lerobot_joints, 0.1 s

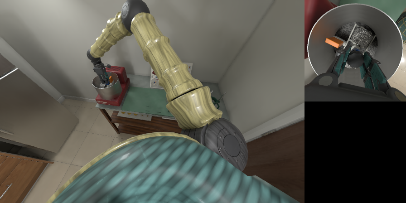R joints 114 14 28 70 141 54 152, 928 -177 237, 0 0 -100, -80 60 0, 39. Torso joints 799. Base. Head -39 52. Camera 108 -49 840, 47 -39 -79, -64 -77 0
{"j1.pos": 114.0, "j2.pos": 13.6, "j3.pos": 27.7, "j4.pos": 69.9, "j5.pos": 141.1, "j6.pos": 54.3, "j7.pos": 152.0, "grip.pos": 35, "t1.pos": 799.3, "forward.pos": 0.0, "left.pos": 0.0, "turn_left.pos": 0.0, "pan.pos": -39.5, "tilt.pos": 52.1}

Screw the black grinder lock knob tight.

{"j1.pos": 113.0, "j2.pos": 15.1, "j3.pos": 31.0, "j4.pos": 69.7, "j5.pos": 137.5, "j6.pos": 55.8, "j7.pos": 137.9, "grip.pos": 47, "t1.pos": 799.4, "forward.pos": -0.1, "left.pos": 0.0, "turn_left.pos": 0.0, "pan.pos": -39.5, "tilt.pos": 52.1}
